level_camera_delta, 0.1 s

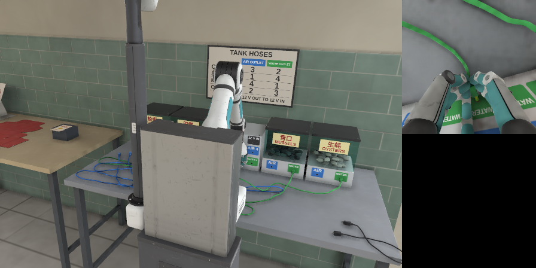R 207 716 1503, 7 98 20, 6 -21 98, 13, tips 0 -13 146, 12 -1 145, 12 12 146, -12 7 144, -4 -3 140. Base. Camera 751, 1 34 94, 100 -2 0

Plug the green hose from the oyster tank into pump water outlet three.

R502502506500500500487t500513492i481503487m485484486r515489489l510504493
